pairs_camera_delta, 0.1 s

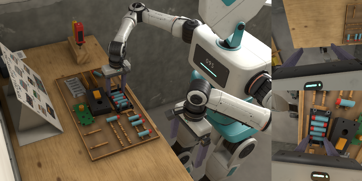R -99 5 1652, -5 74 67, -90 26 -36, 64. L 167 196 1126, -5 74 67, -50 -60 62, 128. Base. Camera 1154, 5 -74 -67

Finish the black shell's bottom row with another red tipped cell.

R: position x=+0 y=+0 z=+0 rotation rx=-0.1 ry=+0.0 rz=+0.1 grip=+15 | L: position x=+0 y=+0 z=+0 | base forward=+0 left=+0 turn_left=+0.0
